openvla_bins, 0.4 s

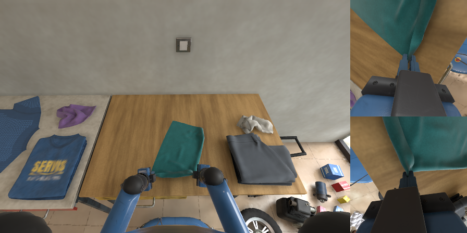R 116 300 808, -13 31 94, 9 -94 32, 4. L -122 301 807, 16 17 97, 11 98 -19, 10. Base. Head 0 52. Camera 1652, 0 -62 -78

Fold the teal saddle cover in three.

128 128 128 128 128 128 0 127 129 126 128 128 128 54 128 128 128 128 128
